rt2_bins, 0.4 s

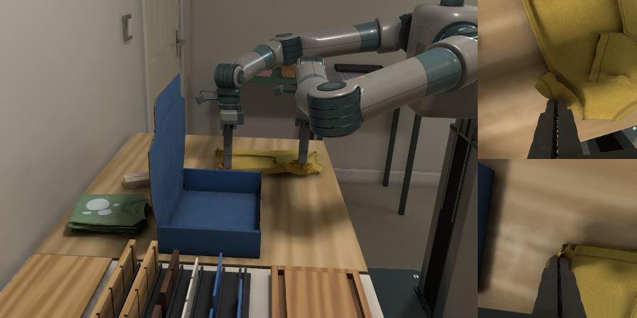R 665 117 29, -1 13 -99, 8 -99 -13, 2. L 446 134 62, 0 0 -100, -18 -98 0, 3. Base. Camera 581 1382 557, 4 -93 -37, -100 -5 3

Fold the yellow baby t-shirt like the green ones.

0 127 137 121 107 127 128 255 128 128 128 128 128 128 255 128 128 128
